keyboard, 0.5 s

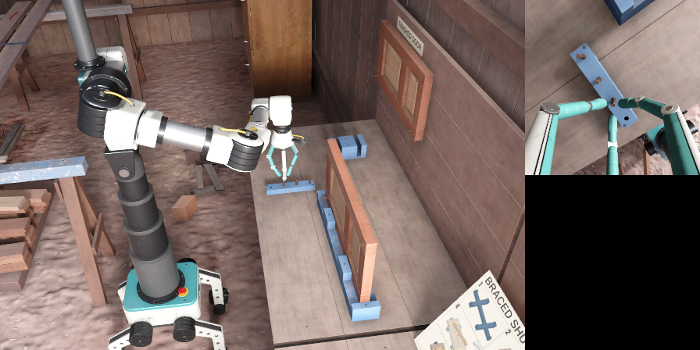R 18 1139 1442, 0 100 0, -85 0 -53, 22, tips 0 -17 199, 15 9 199, -15 9 199. Base. Camera 1972, -3 62 79, 100 5 0

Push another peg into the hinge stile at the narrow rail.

> a1 f21 s1 j1 x1
